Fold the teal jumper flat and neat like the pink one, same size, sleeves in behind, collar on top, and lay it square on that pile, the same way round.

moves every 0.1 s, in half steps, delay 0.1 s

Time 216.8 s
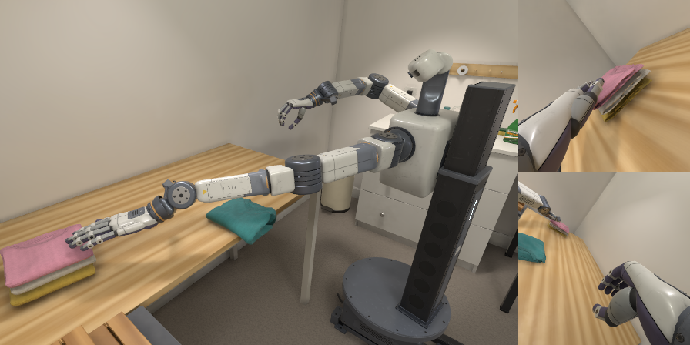C525 R532579548454588486416452473027t515526624i521567625m504568626r488568622l473570609e641549610 L412620399460590484584543534030t555396574i527356597m504347602r482356597l460378586e532581431

L500512500
L500512500
L500512500
L500512500
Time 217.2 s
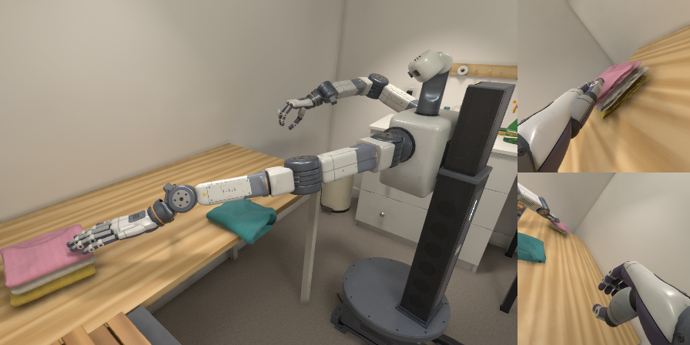C525 R532579548454588486416452473027t515526624i521567625m504568626r488568622l473570609e641549610 L412623399460590484584543534030t555396574i527356597m504347602r482356597l460378586e532581431

L500512500
L500510500
L500510500
L502510499
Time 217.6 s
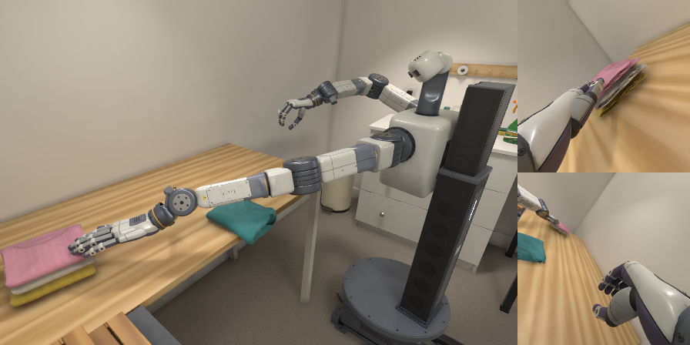C525 R532579548454588486416452473027t515526624i521567625m504568626r488568622l473570609e641549610 L412625399460590484584543534030t555396574i527356597m504347602r482356597l460378586e532582432

L500510500
L500512500m500501500
L500514500m500501501r501500501
L500500500500500500500m500502502r501501502
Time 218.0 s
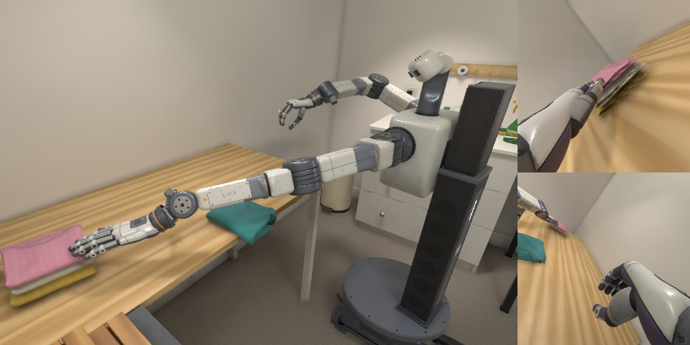C525 R532579548454588486416452473027t515526624i521567625m504568626r488568622l473570609e641549610 L412626399459590484584544533031t555396574i527355595m504345600r482354596l460378586e531583432

Lm500502502
Lm500502502
L501502502501500497500i500500499
Lm500502502r500501501
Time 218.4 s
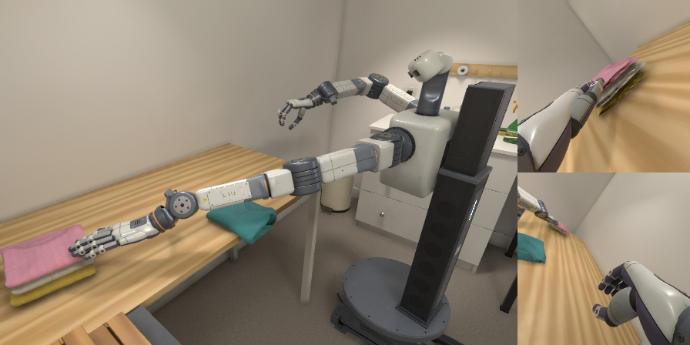C525 R532579548454588486416452473027t515526624i521567625m504568626r488568622l473570609e641549610 L412626399459590484583544533030t555396574i527356596m504346601r483355597l460378586e532583432

Li500501500m500502503
Li500501501
L501504502
L501506502
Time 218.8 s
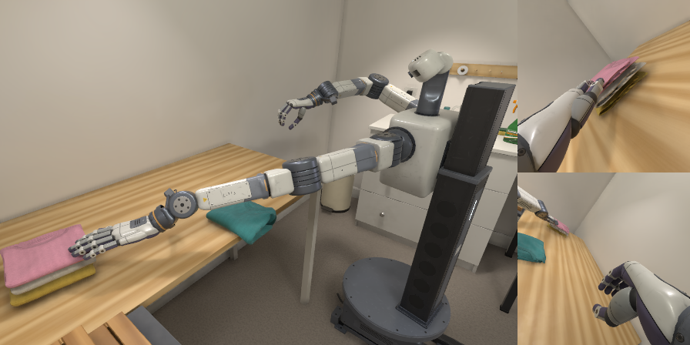C525 R532579548454588486416452473027t515526624i521567625m504568626r488568622l473570609e641549610 L412626399460590484584544533030t555396574i527356596m504346602r483355597l460378586e532583432

L500506500i500501501r500501501
L500506500i500501502
L501508502i500500501
Li500501502
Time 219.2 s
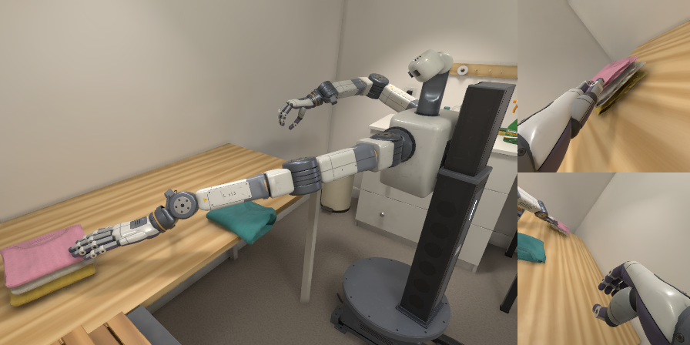C525 R532579548454588486416452473027t515526624i521567625m504568626r488568622l473570609e641549610 L412627399459590484583544533030t555396574i527356596m504346601r482355597l460378586e532583432

hold
L500508500
hold
Lm501503504
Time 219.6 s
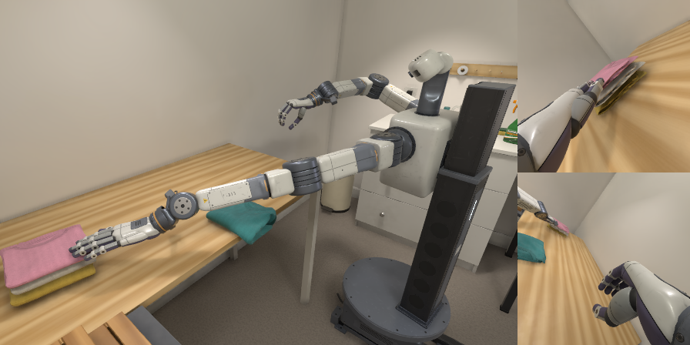C525 R532579548454588486416452473027t515526624i521567625m504568626r488568622l473570609e641549610 L412627399459590483583544533031t555396574i527356596m504346601r482355597l460378586e531583432

L503508501502500496500r500502502
L506508501m501503503
L508510502m500504504
L508508502i500502502r500502503
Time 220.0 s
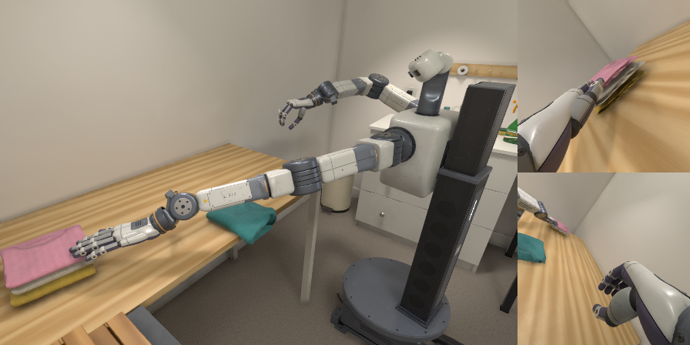C525 R532579548454588486416452473027t515526624i521567625m504568626r488568622l473570609e641549610 L412627399459590484583544533031t555396574i527355596m505345601r483354596l460378586e532583431

L508508502
L508508502m500505505r499503504
L510508501r499503503
L512506499i499504503m500506506r499504504
